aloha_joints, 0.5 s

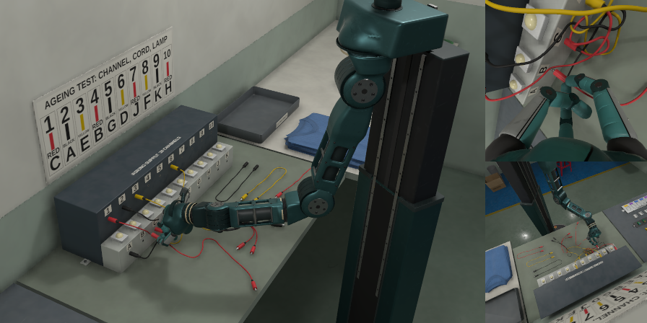R joints 28 7 77 107 31 78, 477 -316 854, 31 -49 -81, -43 69 -58, 13, tips 0 29 105, 7 4 150, -6 4 150. Torso joints 765. Base. Camera 996 1006 2009, -43 -73 -53, -87 50 3
[0.480, 0.117, 1.342, 1.874, 0.535, 1.367, 0.09, 0.000, 0.029, 0.105, 0.007, 0.004, 0.150, -0.006, 0.004, 0.150, 0.765, 0.000, 0.000, 0.000]

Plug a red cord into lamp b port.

[0.440, 0.143, 1.295, 1.829, 0.570, 1.425, 0.00, 0.000, 0.029, 0.105, -0.003, -0.002, 0.144, 0.005, -0.002, 0.142, 0.765, 0.000, 0.000, 0.000]
